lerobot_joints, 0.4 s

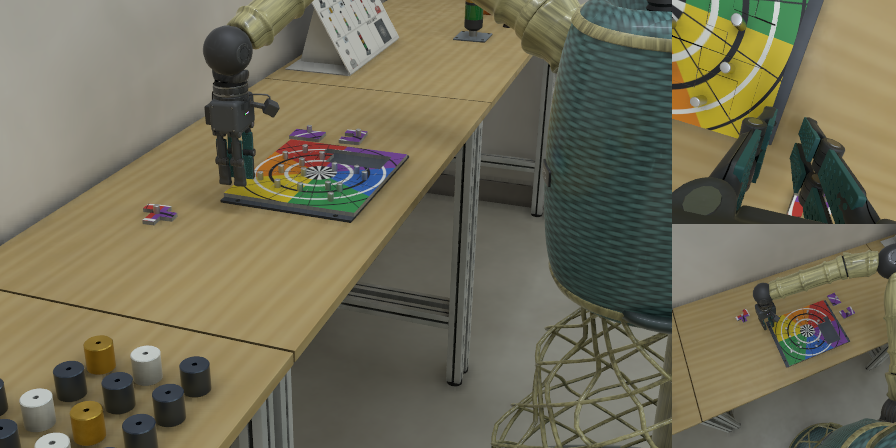R joints 123 38 50 104 -67 -68 -111, 739 -180 70, -2 1 -100, 29 96 0, 27. Torso joints 533. Base. Camera 485 1478 747, 4 -90 -43, -100 -4 -1
{"j1.pos": 123.0, "j2.pos": 37.5, "j3.pos": 49.7, "j4.pos": 103.8, "j5.pos": -66.5, "j6.pos": -67.6, "j7.pos": -111.2, "grip.pos": 24, "t1.pos": 532.6, "forward.pos": 0.0, "left.pos": 0.0, "turn_left.pos": 0.0}

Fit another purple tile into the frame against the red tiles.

{"j1.pos": 116.8, "j2.pos": 28.6, "j3.pos": 52.8, "j4.pos": 86.9, "j5.pos": -63.1, "j6.pos": -69.5, "j7.pos": -118.6, "grip.pos": 24, "t1.pos": 532.2, "forward.pos": 0.0, "left.pos": 0.1, "turn_left.pos": 0.0}
